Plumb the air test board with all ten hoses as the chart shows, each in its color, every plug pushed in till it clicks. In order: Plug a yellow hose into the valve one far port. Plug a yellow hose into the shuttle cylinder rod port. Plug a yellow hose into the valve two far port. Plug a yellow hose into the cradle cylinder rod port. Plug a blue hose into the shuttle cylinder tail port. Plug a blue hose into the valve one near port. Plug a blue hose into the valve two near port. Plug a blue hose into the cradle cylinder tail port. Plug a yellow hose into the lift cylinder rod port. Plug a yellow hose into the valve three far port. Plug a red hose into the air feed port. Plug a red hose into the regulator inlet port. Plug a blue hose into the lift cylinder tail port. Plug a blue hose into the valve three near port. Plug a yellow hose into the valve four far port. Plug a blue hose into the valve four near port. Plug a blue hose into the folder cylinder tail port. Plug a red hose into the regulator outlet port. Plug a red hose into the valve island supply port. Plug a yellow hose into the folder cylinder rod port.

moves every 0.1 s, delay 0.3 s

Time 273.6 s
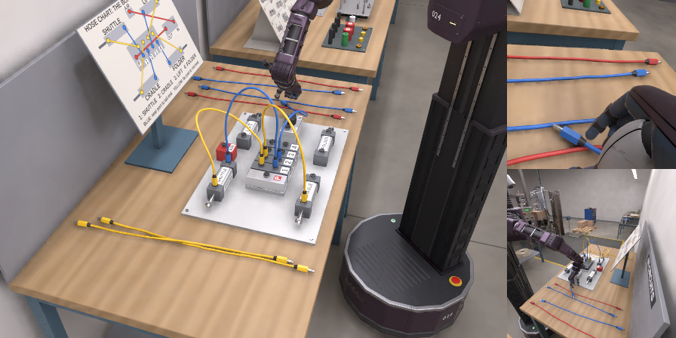C539 R525727626467590529578509561015t513519604i513557605m505536562r492534555l482533550e550636628

R505501502500501499500i499505501
hold
Rt500499500
hold
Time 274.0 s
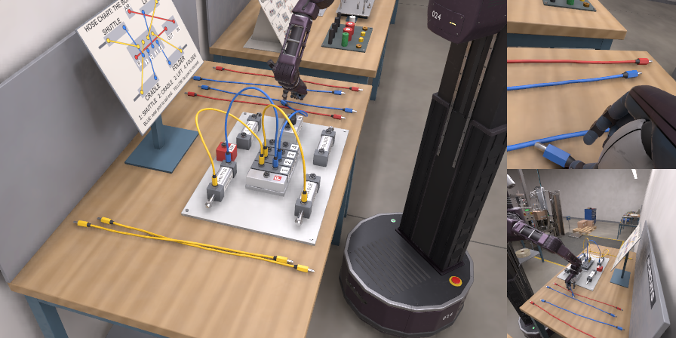C539 R531729630471590531582507556013t512521604i513557605m505536562r492534556l482533550e550637631

hold
hold
R499506504499501500500
R496513507499502499500
R494517509498502499500
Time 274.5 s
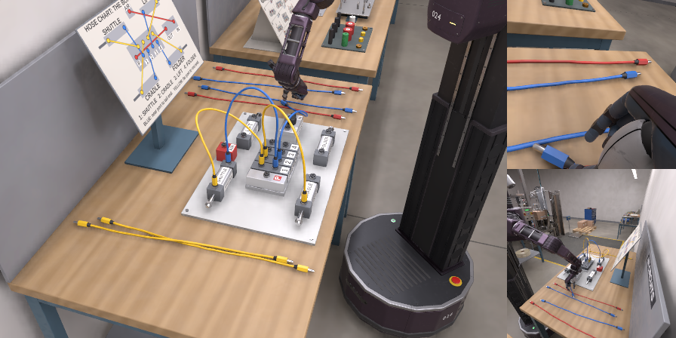C539 R531729630471590531583507556015t512520604i513558605m505536563r492534556l482533550e550637631

R494517509498502499500
R495513507
R497509505
R498504502
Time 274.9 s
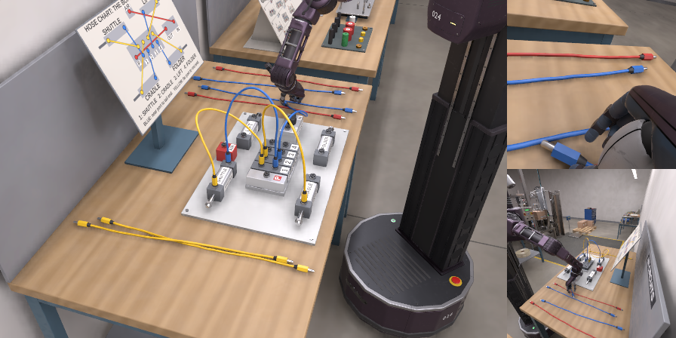C539 R528735633473592530584507554015t512520604i513558605m505536563r492534556l482533550e552642630

R500501501
hold
hold
Rt501486500i500513500
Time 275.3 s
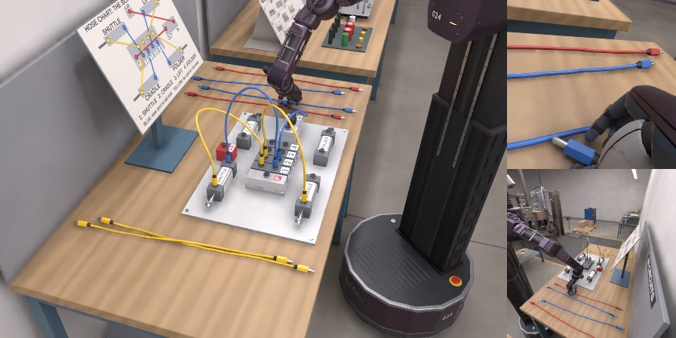C539 R527738635474592530584507553014t512520604i513558605m505536563r492534556l482533550e554645628

Rt501480500i500515500
Rt502478500
Rt501484499i500507500
Rt500496500i499505500
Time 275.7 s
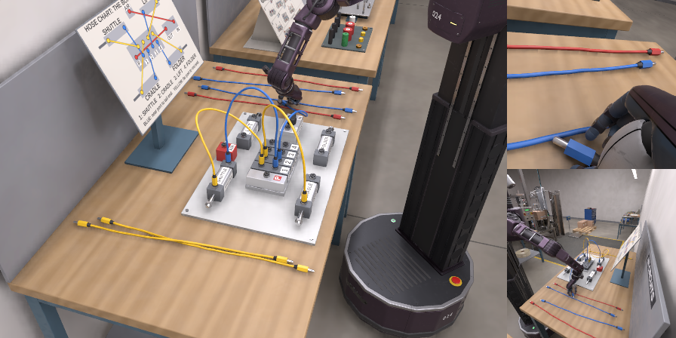C539 R527738635473592530584507553027t513512604i513567606m505536563r492534556l482533550e554645629

Rt499504500
R502497499t499507501i499503500
R501493499
R501491500t500503500
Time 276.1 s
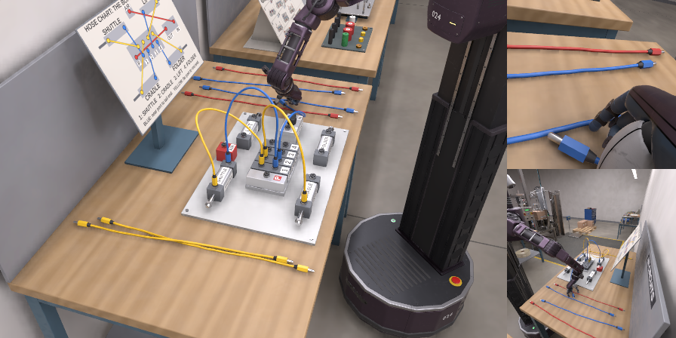C539 R527738635474592530584507553043t513499604i513573606m505536563r492534556l482533550e554645628

Ri500499500
hold
R501499499i501498500
hold
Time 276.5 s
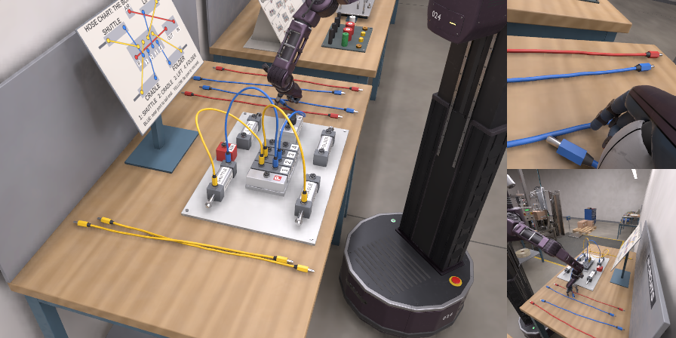C539 R527736635473592530584507553038t513505605i512575606m505536563r492534556l482533550e553643630

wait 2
Rt500512500i500489500
hold
Rt500511500i500489500
Rt500501500i500497500
Rt501511498i501487497m500500498r500500498l500500499
Rt500502500i500496500m500500499r500500499l501500500
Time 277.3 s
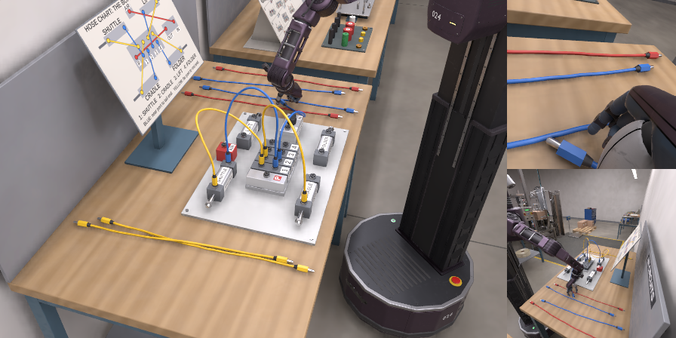C539 R527736635474592530584507553023t513515604i513564606m505536563r492534556l482533550e553643630

Rt500503500m500501500
Rt500507499i500493499m500501500
R501503500t499500500i499501500m500500501r500500501l500500501
R501511500
